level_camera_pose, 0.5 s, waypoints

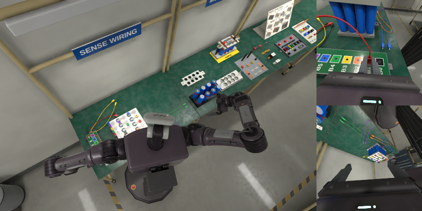R 409 1112 522, -66 74 9, -13 0 -99, 110. L -347 1513 269, 71 55 45, 53 1 -85, 11. Base. Camera 1560, 6 91 42, 100 -7 0
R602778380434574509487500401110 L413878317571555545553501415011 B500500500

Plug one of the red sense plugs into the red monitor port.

L414882317570557544554500416000
